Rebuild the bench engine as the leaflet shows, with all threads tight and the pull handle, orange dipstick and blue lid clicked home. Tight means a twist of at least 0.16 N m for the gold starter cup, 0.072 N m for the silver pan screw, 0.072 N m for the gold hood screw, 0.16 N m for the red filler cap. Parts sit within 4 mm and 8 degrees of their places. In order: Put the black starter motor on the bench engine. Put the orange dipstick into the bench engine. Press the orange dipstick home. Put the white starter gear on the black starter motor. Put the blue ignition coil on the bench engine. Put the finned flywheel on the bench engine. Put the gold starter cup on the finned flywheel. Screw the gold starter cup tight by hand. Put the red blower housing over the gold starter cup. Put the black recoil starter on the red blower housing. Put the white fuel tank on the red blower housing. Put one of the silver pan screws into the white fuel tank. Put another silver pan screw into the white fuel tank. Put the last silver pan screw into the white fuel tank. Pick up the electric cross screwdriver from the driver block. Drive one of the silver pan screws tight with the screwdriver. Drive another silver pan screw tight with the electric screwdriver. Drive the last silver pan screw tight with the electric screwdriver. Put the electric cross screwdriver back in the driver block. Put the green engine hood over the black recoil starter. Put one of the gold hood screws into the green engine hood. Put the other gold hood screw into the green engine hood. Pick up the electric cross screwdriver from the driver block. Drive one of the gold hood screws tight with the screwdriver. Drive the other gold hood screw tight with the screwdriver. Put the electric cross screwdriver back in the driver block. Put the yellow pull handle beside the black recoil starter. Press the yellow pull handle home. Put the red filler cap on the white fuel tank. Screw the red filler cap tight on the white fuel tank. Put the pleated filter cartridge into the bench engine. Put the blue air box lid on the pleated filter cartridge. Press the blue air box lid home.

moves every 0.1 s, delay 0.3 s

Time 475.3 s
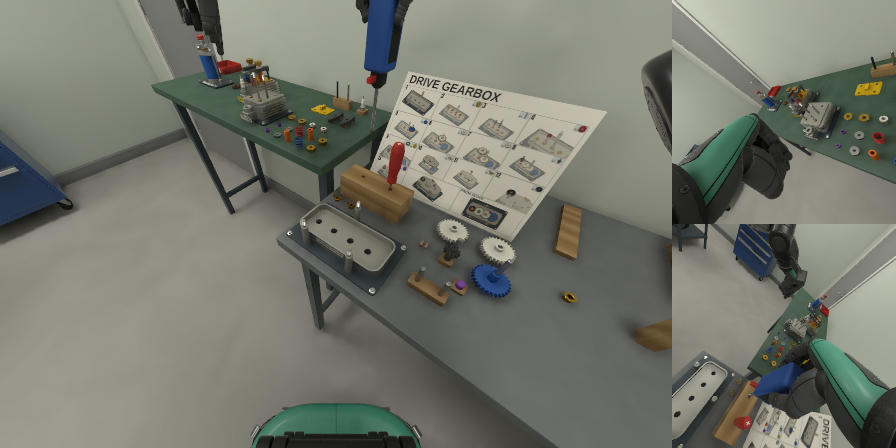C549 R516508359500600500420500560035t517521624i521571625m504571625r487570621l472566609e569512290 L438527398490598518521520404000t521456580i517452625m506457574r490460566l478461560e422507287 E500535

hold
hold
R499498499 B500499499
B498494496
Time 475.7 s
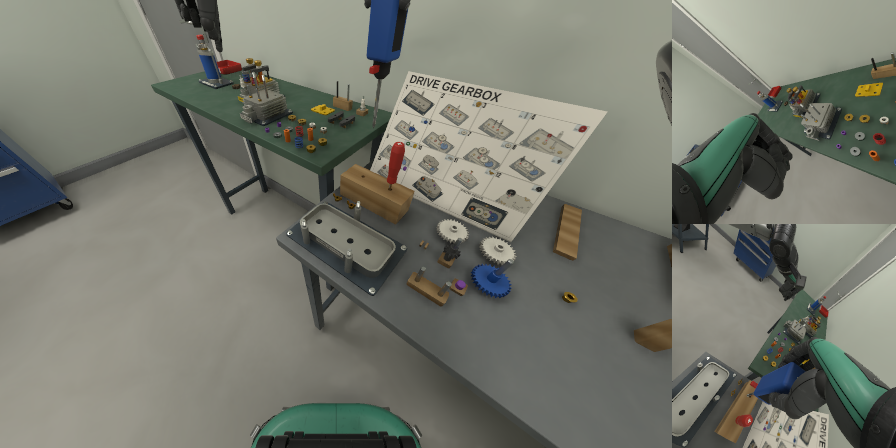C549 R516505358500600500420500560035t516521624i521571625m504571625r487570621l472566609e569509289 L438526398490598518521520404000t521456580i517452625m506457574r490460566l478461560e423506287 E500535

B496488490
B494482485
B492476479
B489469475
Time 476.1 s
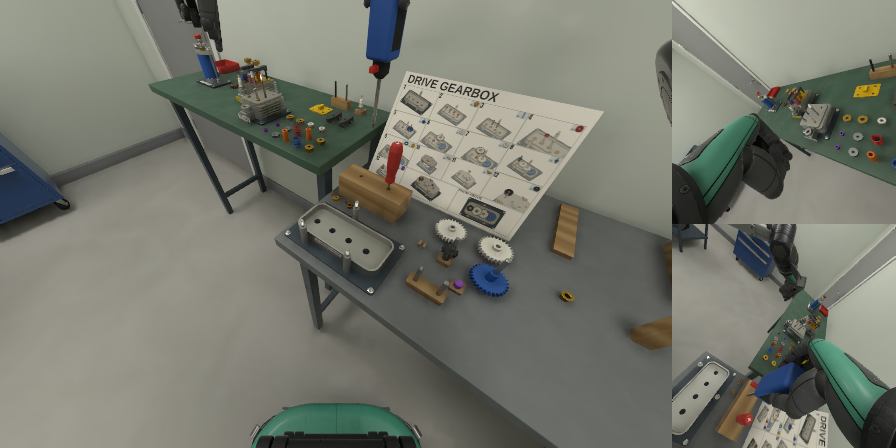C549 R516505358500600500420500560035t515521624i521571625m504571625r487571621l472566609e569509289 L438526398490598518521520404000t521456580i517452625m506457574r490460566l478461560e423506287 E500536

B487464470
B486459466
B485455462
B483451460
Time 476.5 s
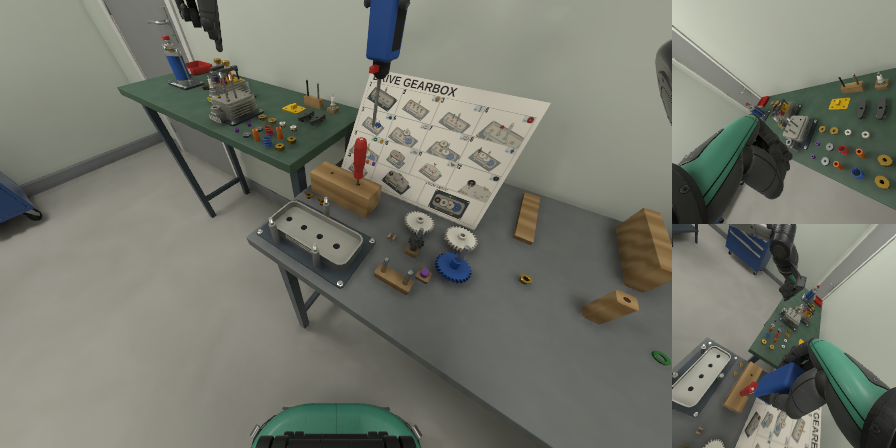C549 R516505358500600500420500560035t515521624i521571625m504571625r487571621l472566609e566509290 L438526398490598518521520404000t521456580i517452625m506457574r490460566l478461560e420506287 E500536

B481448457
B480445454
B479443451
B478442450
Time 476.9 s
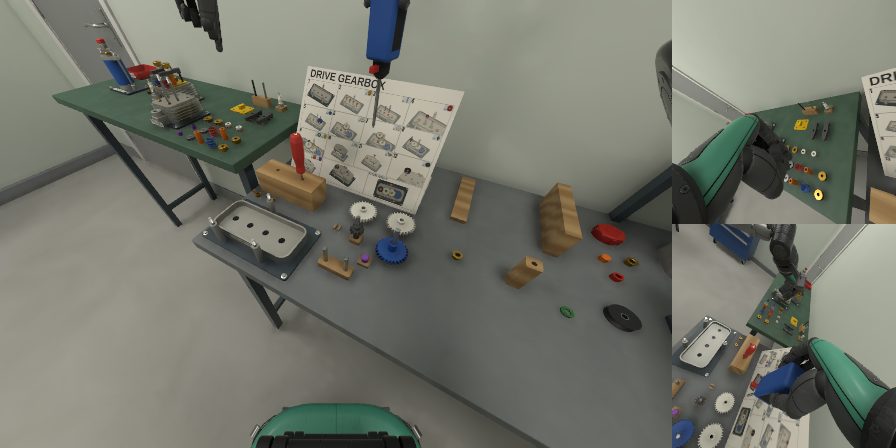C549 R516505358500600500420500560035t515521624i521571625m504571625r487571621l472566609e569509289 L438526398490598518521520404000t521456580i517452625m506457574r490460566l478461560e423506287 E500536

B478441450
R500498498 B478441450
B478441451
B479442452
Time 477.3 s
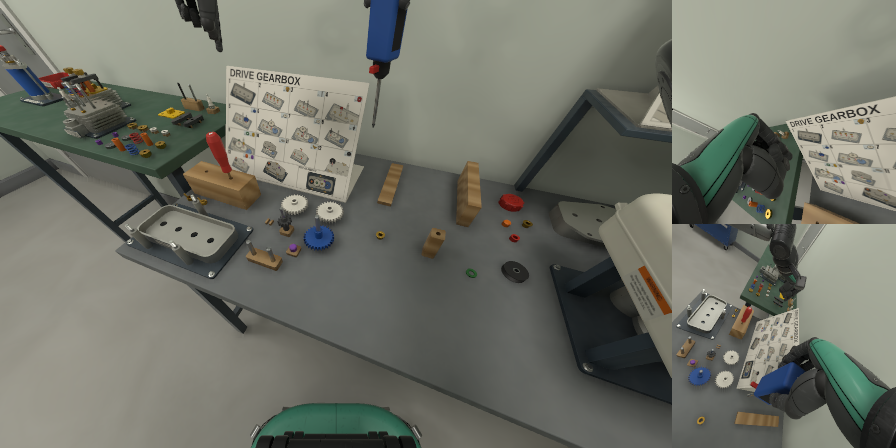C549 R516505358500600500420500560035t515521624i521571625m504571625r487571621l472566609e569509289 L438526398490598518521520404000t521456580i517452625m506457574r490460566l478461560e423506287 E500536

B480444453
B481447455
B482450458
B484454462
